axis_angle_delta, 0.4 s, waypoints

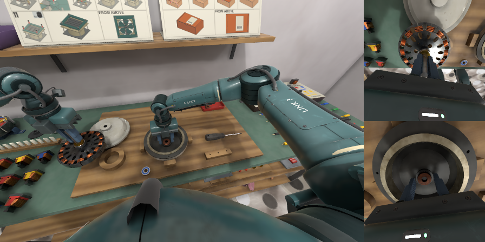R 466 -20 46, -1 0 -100, 0 -100 0, 45. L 448 294 175, 0 0 -100, -21 -98 0, 14. Base. Camera 110 -17 518, 70 -16 -70, -22 -98 0

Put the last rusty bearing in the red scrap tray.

right position: 0.0 0.0 -0.4; rotation: -0.49 -0.17 -0.86 0.6
left position: 0.0 0.0 0.3; rotation: 0.33 0.08 0.94 0.5; gripper: 0.0
base: 0.0 0.0 0.0
